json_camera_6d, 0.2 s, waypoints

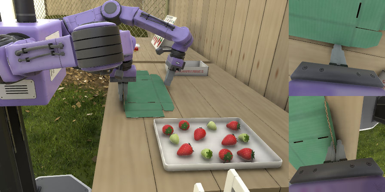R -83 1 885, -4 87 49, -99 3 -13, 5. L 106 -62 1045, -28 90 33, -13 -38 92, 0. Camera 364, 3 -93 -38
{"right": {"position": [-0.083, 0.001, 0.885], "rotation": [0.129, 0.493, -0.861, -0.991, 0.027, -0.133], "gripper": 0.005}, "left": {"position": [0.106, -0.062, 1.045], "rotation": [-0.951, -0.211, -0.227, -0.134, -0.379, 0.916], "gripper": 0.000}}

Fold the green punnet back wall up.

{"right": {"position": [-0.085, 0.004, 0.888], "rotation": [0.126, 0.461, -0.878, -0.991, 0.025, -0.129], "gripper": 0.000}, "left": {"position": [0.099, -0.054, 1.046], "rotation": [-0.953, -0.205, -0.223, -0.133, -0.379, 0.916], "gripper": 0.000}}
